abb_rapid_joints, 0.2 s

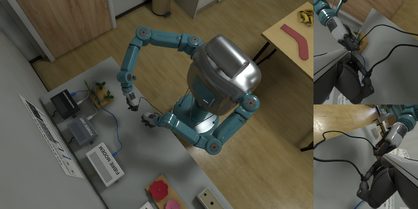R joints 110 49 -105 88 124 -47 -73, 592 -192 923, 33 4 -94, -3 100 3, 1, tips 19 35 107, 19 56 107, 7 45 62. L joints 80 12 -62 88 58 -69 -17, 577 -49 925, 32 5 -94, -22 98 -3, 1, tips 17 -34 106, 18 -56 108, 6 -45 63. Torso joints 226. Base. Camera 813 245 2182, -27 -27 -93, -79 61 6
T_ROB_R: MoveAbsJ [109.7,48.7,-105.1,87.7,124.2,-46.9,-73.5], vmax, fine, tool0;
T_ROB_R: g_MoveTo 1.0;
T_ROB_R: Set_thumb [19.2,34.5,107.2];
T_ROB_R: Set_index [18.6,56.1,107.5];
T_ROB_R: Set_middle [6.7,45.0,62.5];
T_ROB_L: MoveAbsJ [79.6,12.3,-62.2,88.3,57.9,-68.9,-17.1], vmax, fine, tool0;
T_ROB_L: g_MoveTo 1.3;
T_ROB_L: Set_thumb [17.3,-34.3,106.4];
T_ROB_L: Set_index [18.5,-56.2,108.3];
T_ROB_L: Set_middle [6.5,-45.0,62.7];
Set_torso [226.2];
Set_base [0.0,0.0,0.0];

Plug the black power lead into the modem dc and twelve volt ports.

T_ROB_R: MoveAbsJ [107.4,46.7,-101.8,82.0,128.2,-53.1,-82.0], vmax, fine, tool0;
T_ROB_R: g_MoveTo 0.0;
T_ROB_R: Set_thumb [20.4,57.3,89.9];
T_ROB_R: Set_index [23.9,35.1,91.6];
T_ROB_R: Set_middle [6.7,44.7,63.1];
T_ROB_L: MoveAbsJ [80.6,8.7,-62.0,83.1,61.0,-67.2,-23.1], vmax, fine, tool0;
T_ROB_L: g_MoveTo 0.4;
T_ROB_L: Set_thumb [20.3,-55.3,93.4];
T_ROB_L: Set_index [23.5,-36.2,93.3];
T_ROB_L: Set_middle [6.5,-45.1,62.7];
Set_base [0.1,-0.1,0.0];
